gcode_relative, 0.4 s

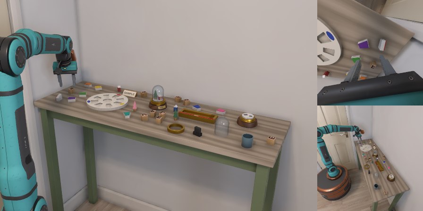R 660 203 88, 25 13 -96, -49 87 0, 54. Camera -723 -836 662, 86 34 -38, 37 -93 1

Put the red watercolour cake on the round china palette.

G91 G1 X-9.8 Y15.8 Z-6.3 A-1.4 B1.7 C32.7 S54.0
